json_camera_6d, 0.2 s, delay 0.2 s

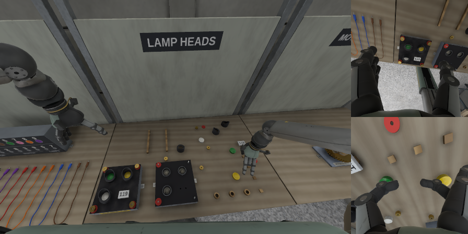R 443 269 765, -1 70 72, -16 71 -69, 41, tips 0 -30 129, 23 101 131, 0 28 131, -23 102 129. L -384 76 495, 0 69 72, 98 -14 13, 126, tips 0 76 145, 23 -74 147, 0 -74 147, -23 -74 147. Base. Camera 802, 0 -69 -73
{"right": {"position": [0.443, 0.269, 0.765], "rotation": [0.986, 0.124, -0.108, -0.165, 0.706, -0.689], "gripper": 0.041, "thumb": [0.000, -0.030, 0.129], "index": [0.023, 0.101, 0.131], "middle": [0.000, 0.028, 0.131], "ring": [-0.023, 0.102, 0.129]}, "left": {"position": [-0.384, 0.076, 0.495], "rotation": [-0.184, -0.708, 0.681, 0.983, -0.135, 0.125], "gripper": 0.126, "thumb": [0.000, 0.076, 0.145], "index": [0.023, -0.074, 0.147], "middle": [0.000, -0.074, 0.147], "ring": [-0.023, -0.074, 0.147]}, "base": [0.000, 0.000, 0.000]}

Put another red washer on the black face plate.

{"right": {"position": [0.538, 0.272, 0.780], "rotation": [0.998, 0.052, -0.045, -0.069, 0.718, -0.693], "gripper": 0.041, "thumb": [0.000, -0.030, 0.129], "index": [0.023, 0.103, 0.129], "middle": [0.000, 0.028, 0.130], "ring": [-0.023, 0.102, 0.129]}, "left": {"position": [-0.383, 0.076, 0.495], "rotation": [-0.184, -0.708, 0.681, 0.983, -0.136, 0.124], "gripper": 0.126, "thumb": [0.000, 0.076, 0.145], "index": [0.023, -0.074, 0.147], "middle": [0.000, -0.074, 0.147], "ring": [-0.023, -0.074, 0.147]}, "base": [0.000, 0.000, 0.000]}
